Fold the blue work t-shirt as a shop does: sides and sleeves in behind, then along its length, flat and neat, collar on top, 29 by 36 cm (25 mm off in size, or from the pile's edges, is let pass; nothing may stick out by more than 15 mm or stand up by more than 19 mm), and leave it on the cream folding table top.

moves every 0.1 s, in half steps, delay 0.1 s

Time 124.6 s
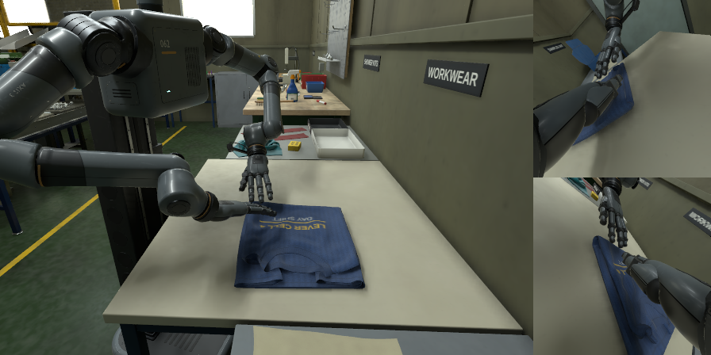C522 R480602407521597508570479569028t558603574i533643596m506653602r478644597e372531369 L489603467503598479488521597027t558397574i533360600m506347602r478356597e496514574

R498502500 Li500497496
hold
hold
hold
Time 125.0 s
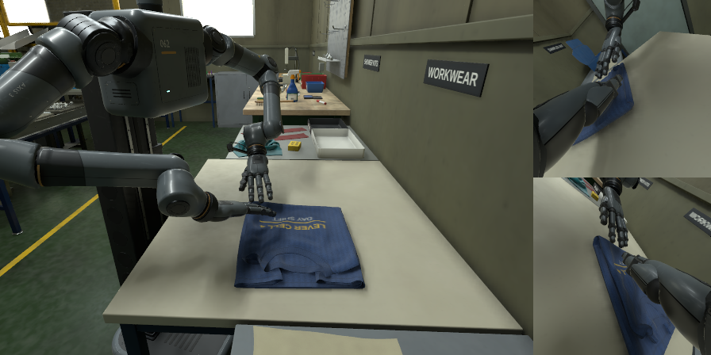C522 R480602407521597508570479569028t558603574i533643596m506653602r478644597e372531369 L489603467503598479488521597027t558397574i533361601m506347602r478356597e496514574

R505504495500490502500 L499502496
R510508489501478506500 L500502492i500501500
R513508485503476505500 L502504489
R513510487503476505500 L504506491500502500500i500501500
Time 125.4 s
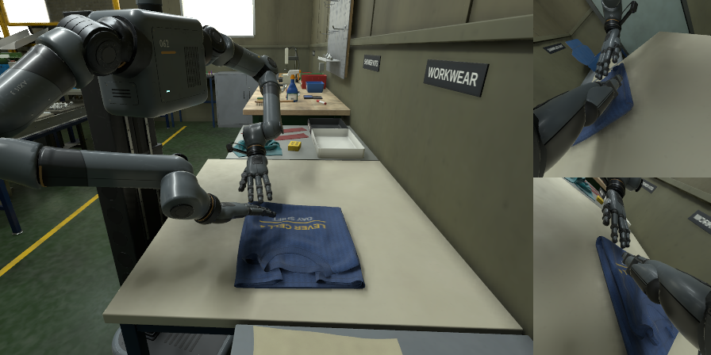C522 R481603406518598510564480574028t558603574i533643596m506653602r478644597e377529365 L488603466503598479488521597027t558397574i533360601m506347602r478356597e496515574

R512510489503474505500 L501508494i501495494
R510510489503474505500 L499508494500502500500
R508512492501476506500 L499508496
R509514494501478506500 L501510496500502500500
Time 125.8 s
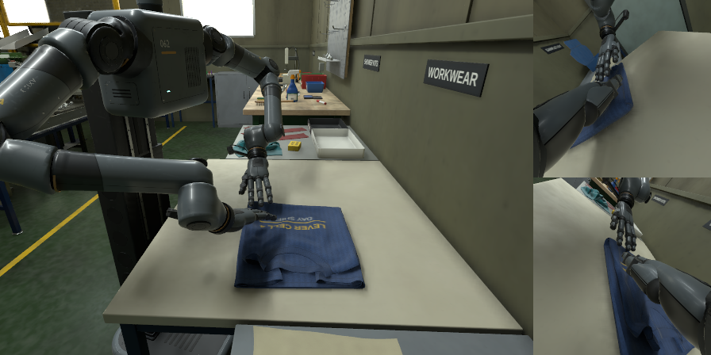C522 R483605403512598515550481584028t558603574i533643596m506653602r478644597e387530361 L489605464502598479490521597026t558397574i533361601m506347602r478356597e498516572

R509516494503484503500 L501510496
R507516496502488501500 L500510498500502500500i500501500
R503518497500492500500 L498512500i500497496
R505520497498494500500 L498514500
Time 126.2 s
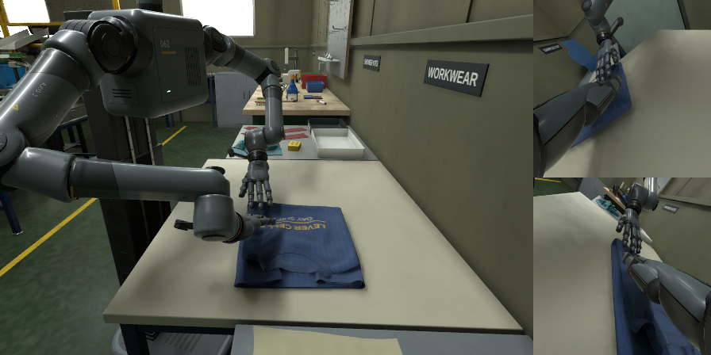C522 R485609402507598518539481590028t558603574i533643596m506653602r478644597e393533361 L489607463502598479491521597027t558397574i533361601m506347602r478356597e499517570

R505522495500492500500 L498516500498500500500
R505524495500492500500 L500518498
R503526497500492500500 L500522500
R506524499500494500500 L498522500i500501500
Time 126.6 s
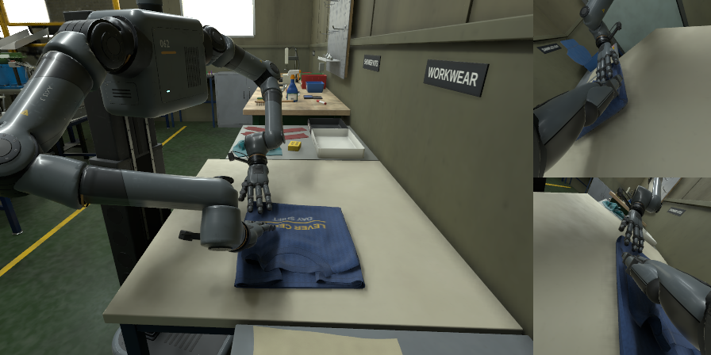C522 R486614401506598518533481592028t558603574i533643596m506653602r478644597e397536362 L489611463502598478491522597027t558397574i533360600m506347602r478356597e498520569

R502516501500496500500 L498522500498500500500
L498522500i500497496
L499516502i501495493
Li501495493
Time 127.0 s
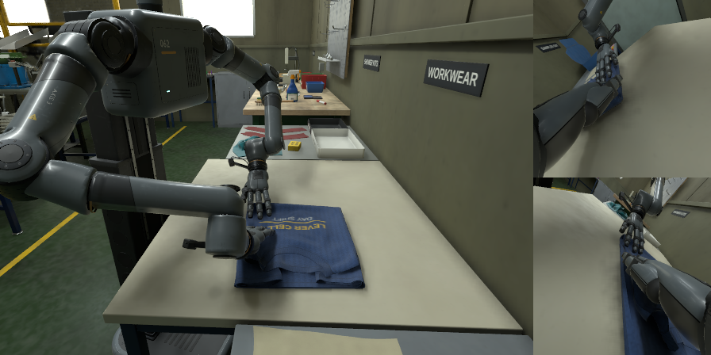C522 R486617401506598519530480593028t558603574i533643596m506654601r478645597e399538363 L488616463502597477491523597027t558397574i533361601m506347601r478356597e497523568

Li500499498
Rm500499501 Li500499497
Li500499496m500501501
R500504498i500499501r500499501
R500506498 Li500498494
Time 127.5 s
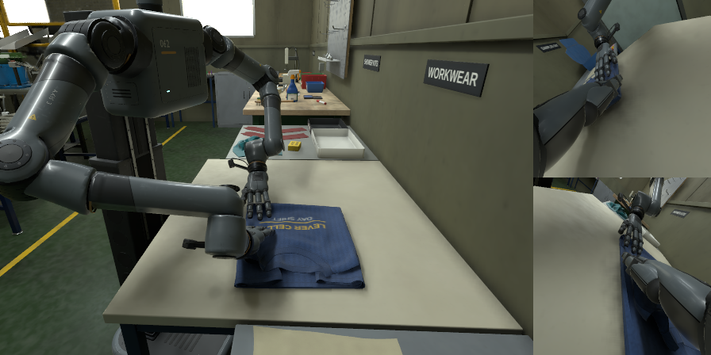C522 R486617401506598519530480593028t558603574i533643596m506653601r478645597e399538363 L488616463502597477491523597029t558397574i533357597m506346601r478356596e497523569

R500506500m500498501 L500502510500502500500i500499496m500502501
Rm500498502 L503500520i500500498
L504500524500502500500i500500501m500502502r500500501
L502502524500504500500i500501503
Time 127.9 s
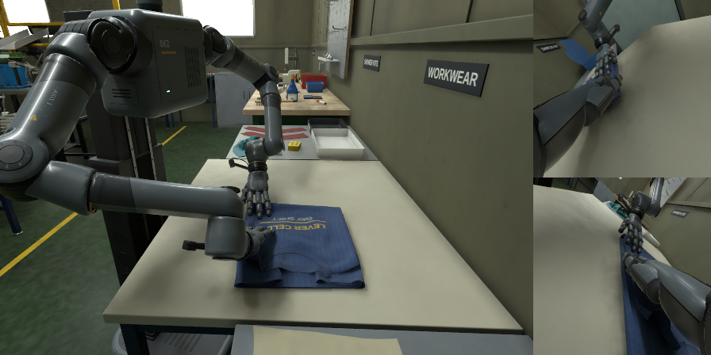C522 R486618401506598519530480593029t558603574i533643596m506654600r478645596e399538363 L488616465502597477492523597029t558397574i534356591m506347600r478356596e497521569

Ri500499502m500497503 L503502522500504500500i500501504
Rm500497504 L503504522498504500500i500502504
Rr500498502 L501504520i500503505
Ri500499500m500497504 L501504520500502500500i500502504
